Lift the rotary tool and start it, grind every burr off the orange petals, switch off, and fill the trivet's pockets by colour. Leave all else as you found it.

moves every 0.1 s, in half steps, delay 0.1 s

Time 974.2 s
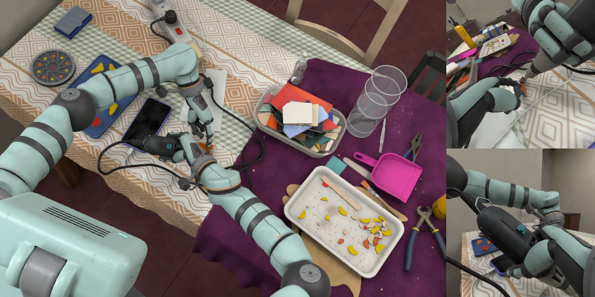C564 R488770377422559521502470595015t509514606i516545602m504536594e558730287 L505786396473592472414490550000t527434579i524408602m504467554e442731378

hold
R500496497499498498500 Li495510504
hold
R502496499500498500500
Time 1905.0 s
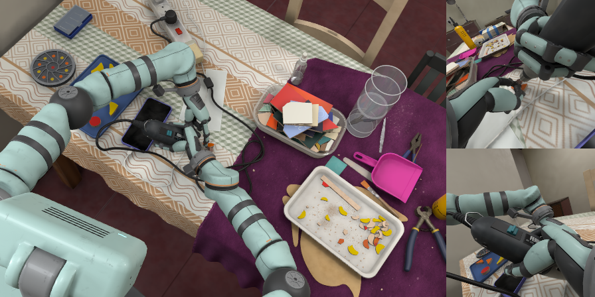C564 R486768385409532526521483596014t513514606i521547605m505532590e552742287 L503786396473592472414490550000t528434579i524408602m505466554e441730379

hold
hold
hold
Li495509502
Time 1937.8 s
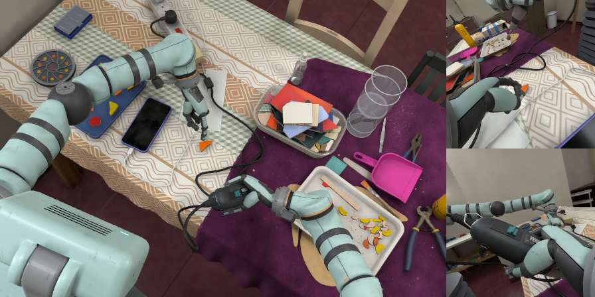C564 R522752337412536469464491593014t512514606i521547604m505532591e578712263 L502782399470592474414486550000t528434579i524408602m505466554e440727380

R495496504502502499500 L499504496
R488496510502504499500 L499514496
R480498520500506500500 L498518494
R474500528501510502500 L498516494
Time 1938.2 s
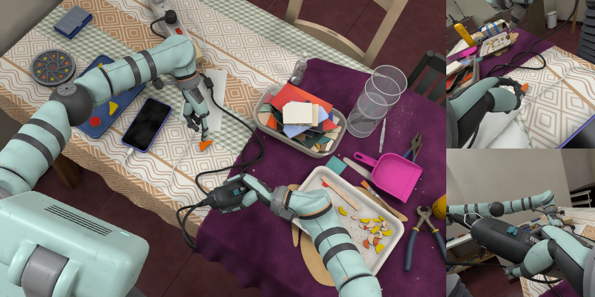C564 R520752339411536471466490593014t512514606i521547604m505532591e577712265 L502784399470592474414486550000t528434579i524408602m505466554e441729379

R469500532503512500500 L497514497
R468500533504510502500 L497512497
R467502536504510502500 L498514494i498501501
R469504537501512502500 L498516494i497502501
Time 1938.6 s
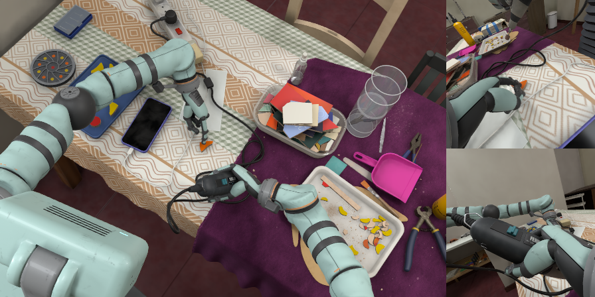C564 R514753346409535477472488595014t512514606i521547604m505532591e575715268 L502786399471592473414488550000t528434579i527406601m505466554e442730378

R470502536501512502500
R469500534504512502500 Li495506503
R467500536504512502500 Li494507504
R467502536504512502500 Li493508504
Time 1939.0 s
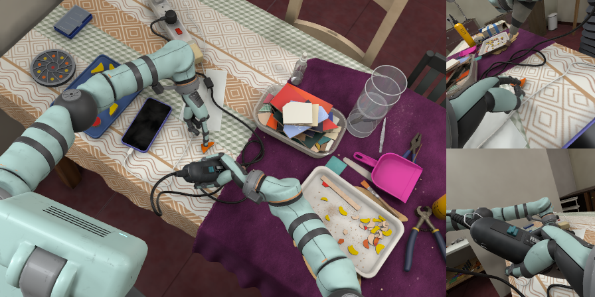C564 R507754354407533485480486597014t512514606i521547604m505532591e572719273 L503787398472592472414489550000t528434579i530401599m505466554e442731378

R467502536504512502500 Li493509504
R469502534503512500500 Li492511504
R470502533501512502500
R472502532501510502500 Li491511504
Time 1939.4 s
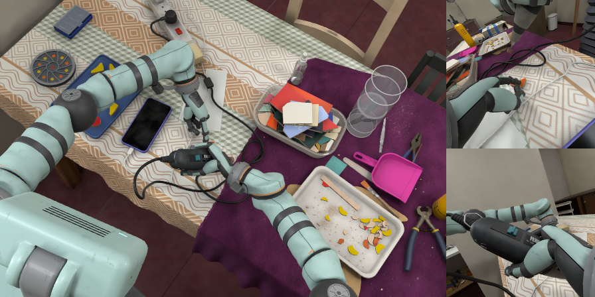C564 R499756363405532494489484598014t512514606i521547604m505532591e567725279 L503787398473592472414490550000t528434579i529402599m505466554e443731377

R475502526503508500500
R481504518503506500500 Li490512505
R489504512 Li490513505
R492504509 L494508500i490514505
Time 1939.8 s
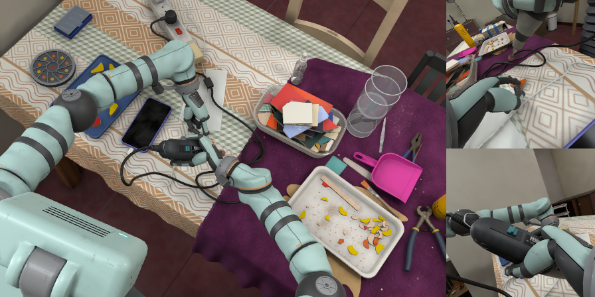C564 R495757368405530499494483598014t512514606i521547604m505532591e564728282 L503787398473592472414490550000t528434579i528402599m505466554e443731377

R492506506 Li489515505
R492506506 Li489516506
R492506506 Li489516506
R492506506 Li489517506
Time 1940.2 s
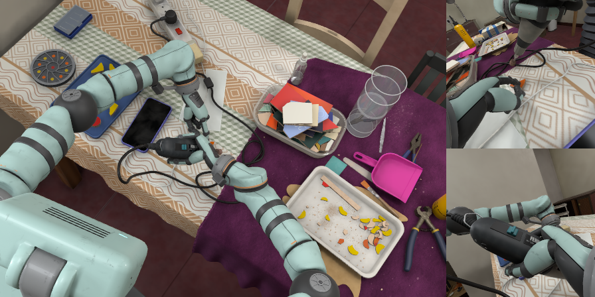C564 R493759370405530500494482598014t512514606i521547604m505532591e562730284 L503787398473592472414490551000t528434579i527402599m505466554e443731377

R494506508 Li489519506
R494506508 Li489519506
R492506506 Li489520506
R492506506 Li489522506
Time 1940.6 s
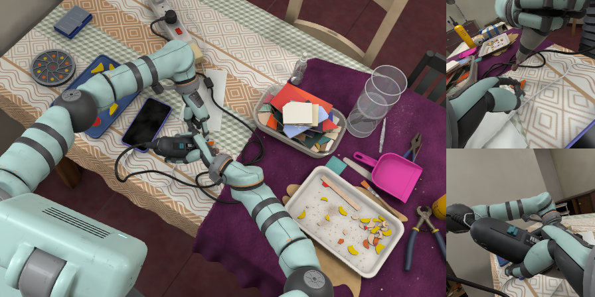C564 R492762372405530500494482598014t512514606i521547604m505532591e559732286 L503787398473592472414490551000t528434579i526403600m505466554e443731377

R492506509 Li489523506
R494504508 Li489523505
R494502505
R497500503 Li491521504
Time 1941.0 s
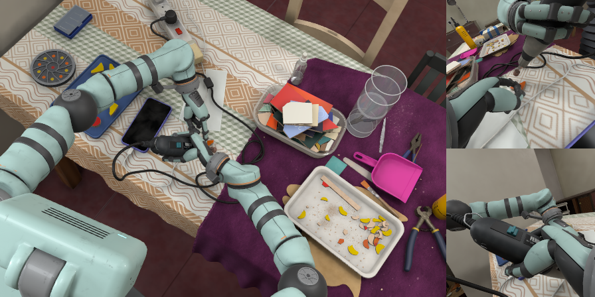C564 R490763374405530500494482598014t512514606i521547604m505532591e557733287 L503786398474592472414491551000t528434579i523407602m505466554e443730377

R500498503
hold
hold
Li492520503
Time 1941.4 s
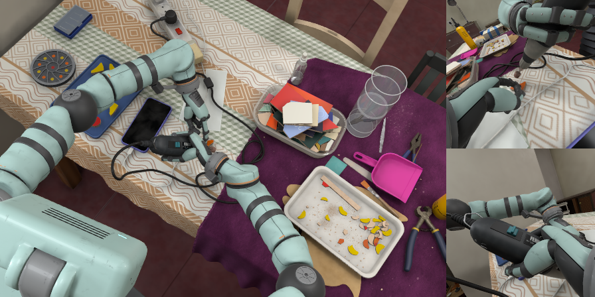C564 R490764374405530500494482598014t512514606i521547604m505532591e557733287 L503786398474592471414491551000t528434579i523407602m505466554e443731377

hold
hold
R501498502 Li493520504
hold
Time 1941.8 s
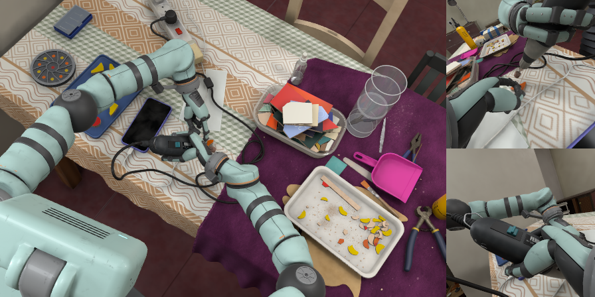C564 R490764374405530500494482598014t512514606i521547604m505532591e557733287 L503786398474592471414491550000t528434579i523409602m505466554e443730378

hold
hold
hold
R501502507499498498500
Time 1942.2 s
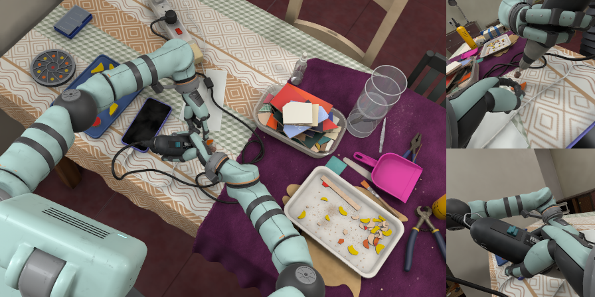C564 R490764374405530500494482598014t512514606i521547604m505532591e557733287 L503786398474592471414491550000t528434579i523409602m505466554e443730378

R502506514500496497500 Li494518504
R503510519
R500510518500498497500 Li494517504
R498506513 Li494517503
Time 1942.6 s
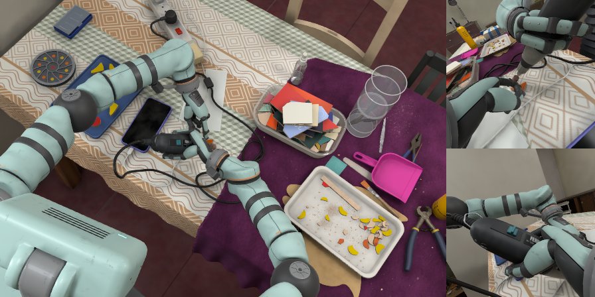C564 R490766377405531498492482598014t512514606i521547604m505532591e554734290 L503786398474592471414491550000t528434579i523409603m505466554e443730378

R497500505 Li494516503
R497498503
hold
Li494515503
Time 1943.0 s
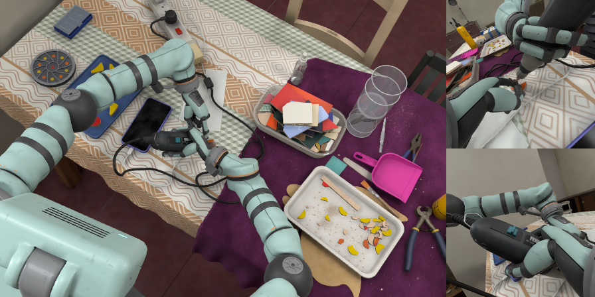C564 R490767378405531497491482598014t512514606i521547604m505532591e551734292 L503786398474592471414491550000t528434579i523409602m505466554e443730378

hold
hold
hold
R500496500502498499500 Li494514503
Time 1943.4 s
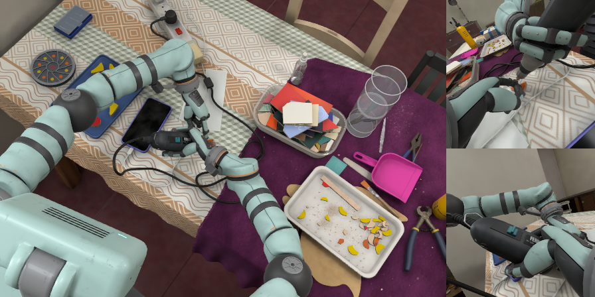C564 R490767379405532498492482598014t512514606i521547604m505532591e551734292 L503786398474592471414491550000t528434579i523409602m505466554e443730378

hold
R502494499 Li495514504
hold
R502494499 Li495513504
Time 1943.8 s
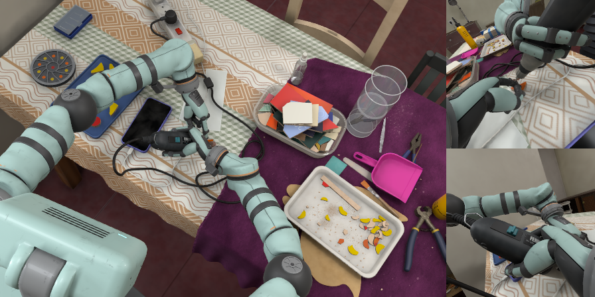C564 R490767378405532497491482598014t512514606i521547604m505532591e551734292 L503786398474592471414491550000t528434579i524409602m505466554e442730378

R502496499
Li494513503
R502496499 Li494514503
hold
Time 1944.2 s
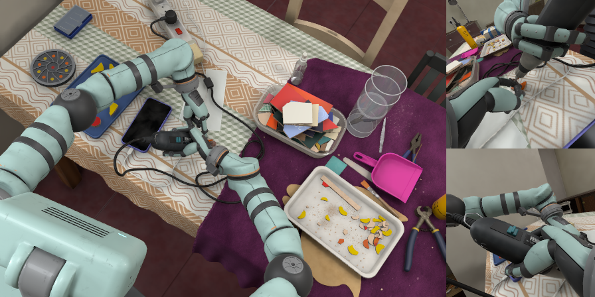C564 R490767378405532497491482598014t512514606i521547604m505532591e551734292 L503786399474592471414491550000t528434579i524409603m505466554e442730378

Li494512503
hold
hold
Li494512502
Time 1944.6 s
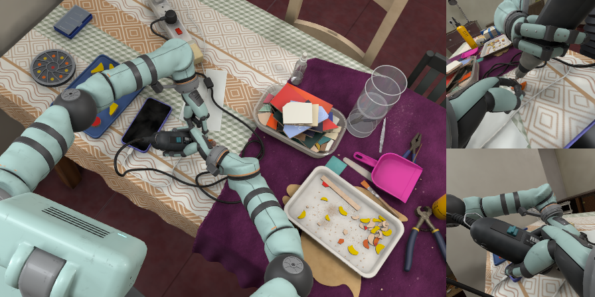C564 R490767378405532497491481598014t512514606i521547604m505532591e551734292 L503786398474592471414491550000t528434579i524409603m505466554e442730378

hold
Li493512502
hold
Li493511503
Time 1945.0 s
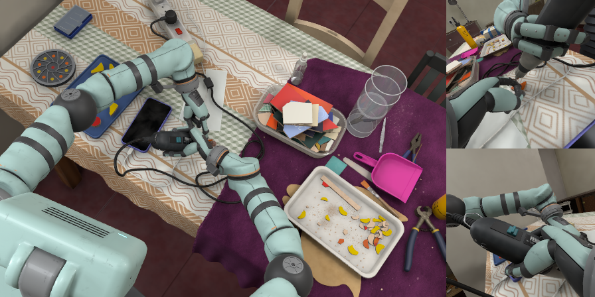C564 R490767378405532497491481598014t512514606i521547604m505532591e551734292 L503786398474592471414491550000t528434579i524409602m505466554e442730378

hold
hold
Li493512504
hold
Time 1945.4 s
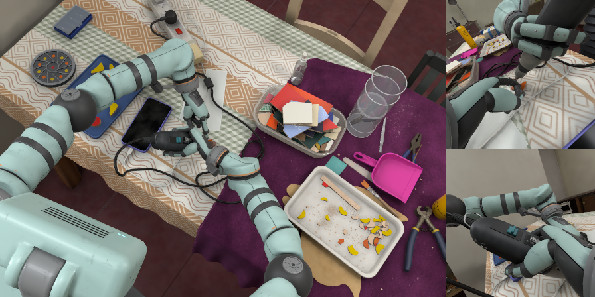C564 R490767378405532497491481598014t512514606i521547604m505532591e551734292 L503786398474592472414491550000t528434579i524408602m505466554e442730378

R503498500 Li493513504
Li493512503
hold
hold
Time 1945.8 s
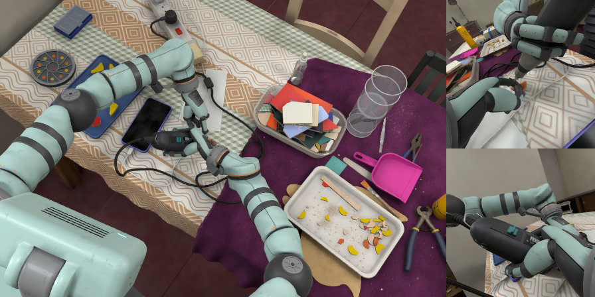C564 R490767379405532497491481598014t512514606i521547604m505532591e551734292 L503786399474592471414491550000t528434579i524408602m505466554e442730378

hold
hold
hold
R502496499 Li493511503
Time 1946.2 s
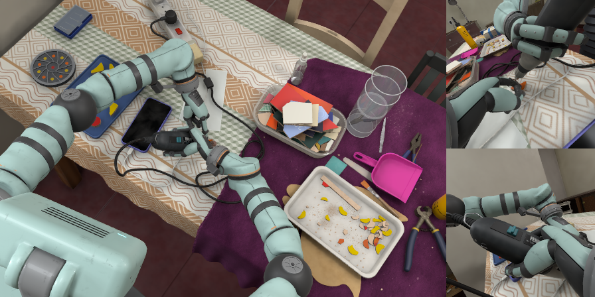C564 R490767379405532497491481598014t512514606i521547604m505532591e551734292 L503786398474592471414491550000t528434579i524408602m505466554e442730378

hold
hold
hold
hold
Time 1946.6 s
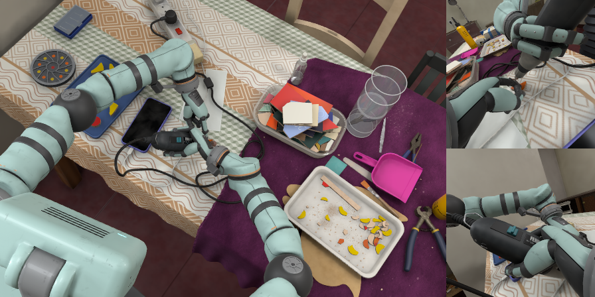C564 R490767378405532497491481598014t512514606i521547604m505532591e551734292 L503786399474592471414491550000t528434579i524408602m505466554e442730378

Li493511503
hold
hold
hold
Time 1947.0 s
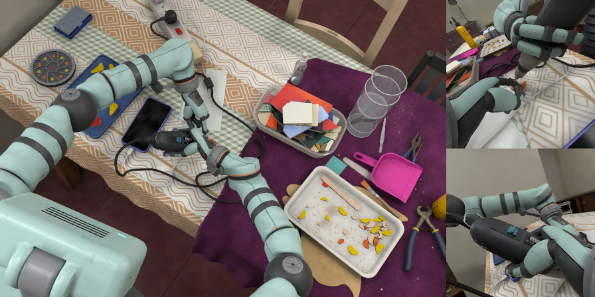C564 R490767378405532497491481598014t512514606i521547604m505532591e551734292 L503786399474592471414491550000t528434579i524408602m505466554e442730378

hold
Li493510503
hold
hold
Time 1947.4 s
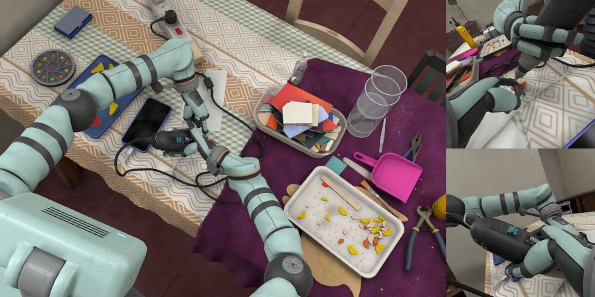C564 R490767378405532497491481598014t512514606i521547604m505532591e551734292 L503786399474592471414491550000t528434579i524408602m505466554e442730378

hold
hold
hold
R503496500
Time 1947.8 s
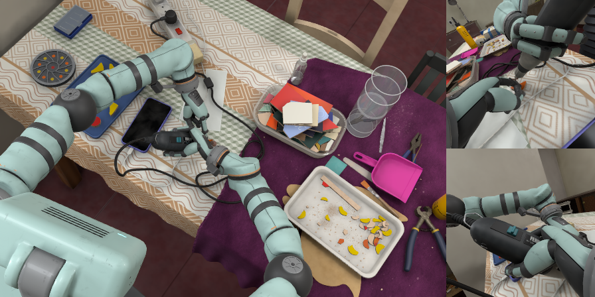C564 R490767379405532497491481598014t512514606i521547604m505532591e551734292 L503786399474592471414491550000t528434579i524408602m505466554e442730378

hold
hold
hold
hold
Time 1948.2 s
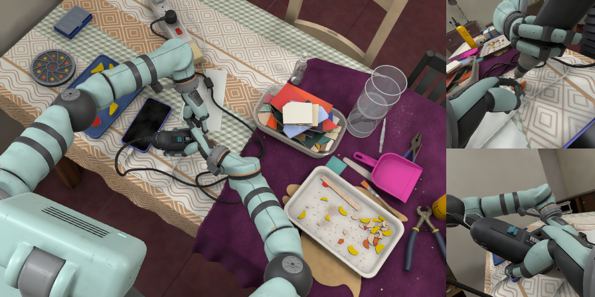C564 R491767379405532497491481598014t512514606i521547604m505532591e551734292 L503786399474592471414491550000t528434579i524408602m505466554e442730378

hold
hold
hold
hold
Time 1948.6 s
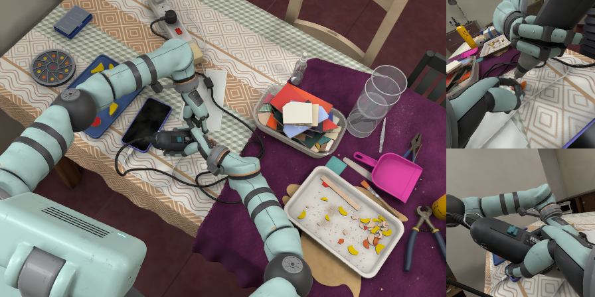C564 R491767379405532497491481598014t512514606i521547604m505532591e551734292 L503786399474592471414491550000t528434579i524408602m505466554e442730378

Li492511502
hold
hold
Li492512503
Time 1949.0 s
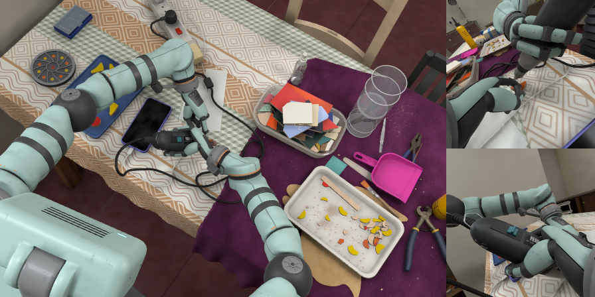C564 R491767379405532497491481598014t512514606i521547604m505532591e551734292 L503786398474592472414491550000t528434579i524408601m505466554e442730378

R502498499
R502498499500498500500
R503496497
hold
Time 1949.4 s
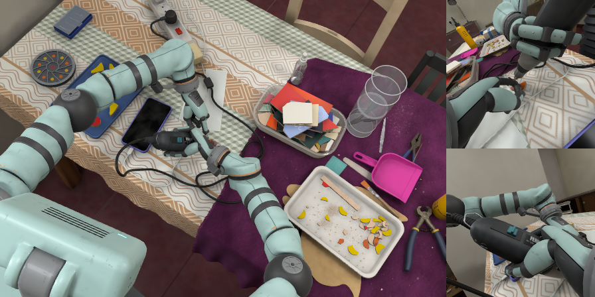C564 R491767378405532497490481598014t512514606i521547604m505532591e551734292 L503786398474592472414491550000t528434579i524408601m505466554e442730378

hold
Li493513504
hold
hold
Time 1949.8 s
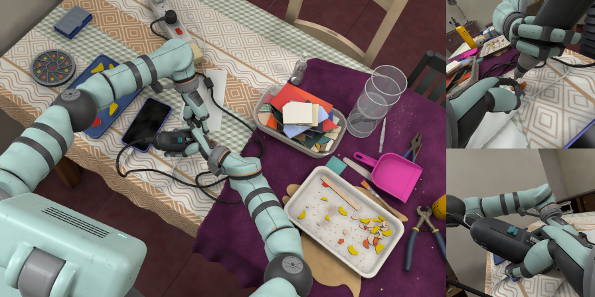C564 R491767378405531496490481598014t512514606i521547604m505532591e551734292 L503786398474592472414491550000t528434579i524408602m505466554e442730378

Li493511504
hold
R500498500
Li493510503
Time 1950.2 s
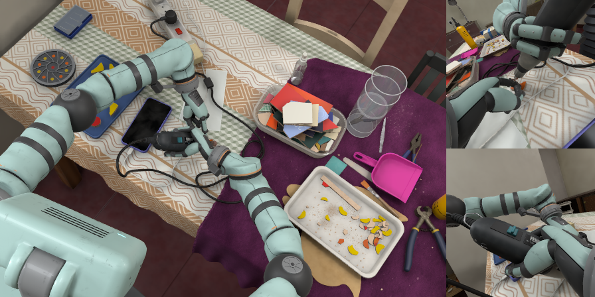C564 R491767378405531496490481598014t512514606i521547604m505532591e551734292 L503786399474592471414491550000t528434579i524408603m505466554e442730378

Li493511503
hold
hold
Li494511503
